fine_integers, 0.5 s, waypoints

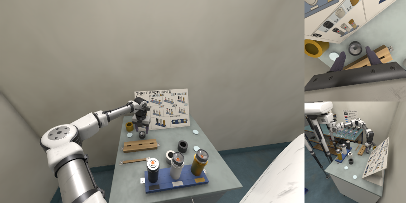R 723 -229 948, 0 0 -100, -70 -72 0, 62. Base. Camera 249 -44 1487, 75 -42 -51, -49 -87 0
72316,-22921,94819,-29100,11816,-63,6172,0,0,0

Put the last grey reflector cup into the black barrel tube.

72146,-22665,91504,-29104,11828,-115,6172,-1,0,0
